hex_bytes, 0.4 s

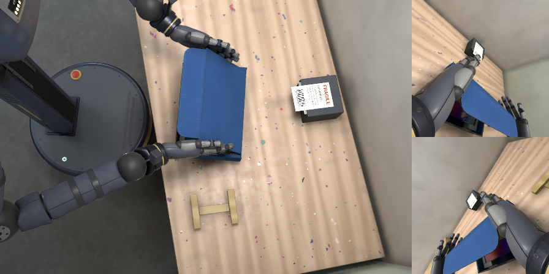R -1 1059 277, 41 13 90, 82 38 -43, 30, tips 56 104 74, 27 144 97, 5 153 102, -16 143 100, -41 122 87. L 10 1060 418, 27 14 -95, -88 -38 -30, 29, tips 55 -104 74, 26 -143 97, 4 -153 102, -17 -146 96, -40 -123 85. Base. Camera 1266, 1 98 21, 100 -1 0

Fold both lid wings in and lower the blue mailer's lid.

65879A79F7E18BF5F2B048008008008008008008008008007F08087ED80880E7E865E86679C82D8C7A21B288008008008008008008008008008048108138067F27F8800800800
